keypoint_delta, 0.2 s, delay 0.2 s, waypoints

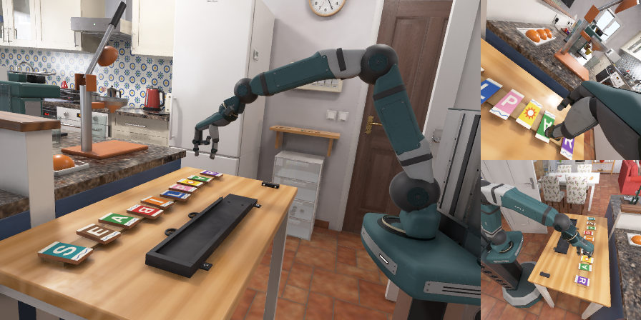R -96 199 946, -2 100 -5, -91 0 42, 25, tips 16 19 127, 16 75 128, 6 43 70. Camera 308, 2 22 98, 100 -10 0

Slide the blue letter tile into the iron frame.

R467529417534499485464499498t500476498i499524498m500500505
